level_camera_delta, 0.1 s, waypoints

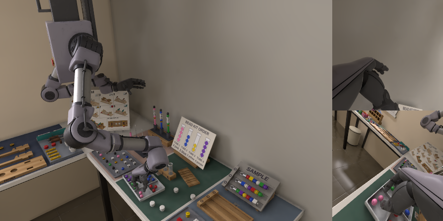R -140 760 840, 0 100 0, -79 0 61, 9, tips 15 29 124, 22 64 125, 5 43 74, -11 40 66, -27 38 59. L -196 456 1387, 75 22 -62, -65 37 -66, 96, tips 15 12 123, 26 -105 124, 5 -106 125, -16 -106 121, -40 -102 103. Base. Camera 1560, -1 41 91, 100 3 0

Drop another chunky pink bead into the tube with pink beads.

R501504499500493500500t500500500i500500500m500500500r500500499l500500500 L501500500501500500500t500500500r500500500 B500500500
